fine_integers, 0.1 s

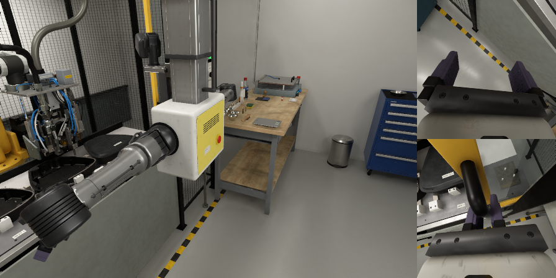R 505 -525 299, 80 -15 -59, -19 -98 0, 16. L 307 498 153, 48 27 -84, 50 -86 0, 94. Base. Camera -466 859 837, 38 -83 -41, -91 -41 -1
50502,-52518,29851,27091,-2586,13858,1595,30737,49822,15296,-27788,-7516,-8319,9400,0,0,0

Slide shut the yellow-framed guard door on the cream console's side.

50743,-46373,29855,27488,-1654,14002,39,30712,49912,15311,-27788,-7512,-8317,9400,0,17,1
